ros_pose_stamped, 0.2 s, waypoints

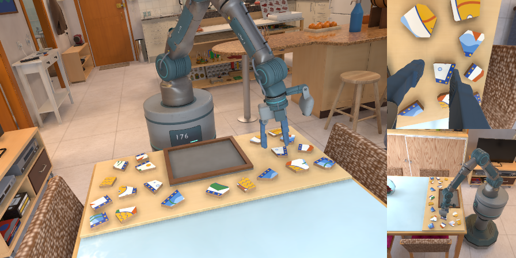R 520 294 802, 6 17 -98, 30 94 18, 57. Base. Camera 1309 -118 1295, -89 12 -43, 19 98 -11
pose: {position: {x: 0.5197, y: 0.2940, z: 0.8016}, orientation: {x: 0.152, y: 0.984, z: 0.090, w: 0.015}}
gripper: {position: 0.0570}
base: {forward: 0.0000, left: 0.0000, turn_left: 0.000}

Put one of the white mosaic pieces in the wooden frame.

pose: {position: {x: 0.5239, y: 0.3023, z: 0.8020}, orientation: {x: 0.191, y: 0.977, z: 0.089, w: 0.018}}
base: {forward: 0.0001, left: -0.0001, turn_left: 0.001}
